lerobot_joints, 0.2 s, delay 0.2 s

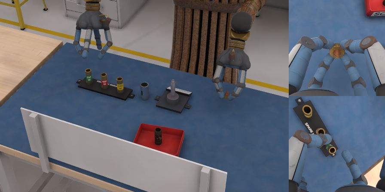R joints 91 -4 -71 113 11 -87 60, 625 -348 169, 47 9 -88, 19 -98 0, 40, tips 0 -30 179, 146 0 158, 1 30 178, -146 0 158. L joints -30 -6 25 105 1 -60 139, 675 213 116, 63 -3 -77, 52 -72 46, 27, tips 0 24 178, 24 1 178, -1 -23 177, -23 1 178. Torso joints 677. Camera 2094 344 1307, -73 -24 -65, -29 96 -3
{"right_j1.pos": 91.2, "right_j2.pos": -3.8, "right_j3.pos": -70.5, "right_j4.pos": 112.7, "right_j5.pos": 11.4, "right_j6.pos": -87.1, "right_j7.pos": 59.6, "right_grip.pos": 20, "right_thumb_x.pos": 0.0, "right_thumb_y.pos": -29.7, "right_thumb_z.pos": 178.7, "right_index_x.pos": 146.1, "right_index_y.pos": 0.0, "right_index_z.pos": 157.6, "right_middle_x.pos": 0.5, "right_middle_y.pos": 29.9, "right_middle_z.pos": 178.3, "right_ring_x.pos": -145.7, "right_ring_y.pos": 0.0, "right_ring_z.pos": 157.7, "left_j1.pos": -29.8, "left_j2.pos": -5.9, "left_j3.pos": 24.8, "left_j4.pos": 105.2, "left_j5.pos": 0.6, "left_j6.pos": -60.4, "left_j7.pos": 138.9, "left_grip.pos": 14, "left_thumb_x.pos": 0.0, "left_thumb_y.pos": 24.2, "left_thumb_z.pos": 178.2, "left_index_x.pos": 24.0, "left_index_y.pos": 0.8, "left_index_z.pos": 177.9, "left_middle_x.pos": -0.6, "left_middle_y.pos": -22.7, "left_middle_z.pos": 177.3, "left_ring_x.pos": -23.0, "left_ring_y.pos": 0.7, "left_ring_z.pos": 178.1, "t1.pos": 677.1}

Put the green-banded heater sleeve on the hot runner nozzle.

{"right_j1.pos": 87.5, "right_j2.pos": -9.0, "right_j3.pos": -56.7, "right_j4.pos": 111.5, "right_j5.pos": 11.1, "right_j6.pos": -85.7, "right_j7.pos": 48.4, "right_grip.pos": 20, "right_thumb_x.pos": 0.0, "right_thumb_y.pos": -29.3, "right_thumb_z.pos": 178.6, "right_index_x.pos": 146.0, "right_index_y.pos": 0.0, "right_index_z.pos": 157.6, "right_middle_x.pos": 0.5, "right_middle_y.pos": 30.3, "right_middle_z.pos": 177.7, "right_ring_x.pos": -145.8, "right_ring_y.pos": 0.0, "right_ring_z.pos": 157.6, "left_j1.pos": -29.8, "left_j2.pos": -5.9, "left_j3.pos": 24.8, "left_j4.pos": 105.1, "left_j5.pos": 0.6, "left_j6.pos": -60.4, "left_j7.pos": 138.9, "left_grip.pos": 6, "left_thumb_x.pos": 0.0, "left_thumb_y.pos": -7.7, "left_thumb_z.pos": 157.2, "left_index_x.pos": -18.8, "left_index_y.pos": 2.5, "left_index_z.pos": 146.0, "left_middle_x.pos": -0.7, "left_middle_y.pos": 17.3, "left_middle_z.pos": 147.3, "left_ring_x.pos": 20.2, "left_ring_y.pos": 3.2, "left_ring_z.pos": 145.0, "t1.pos": 677.6}
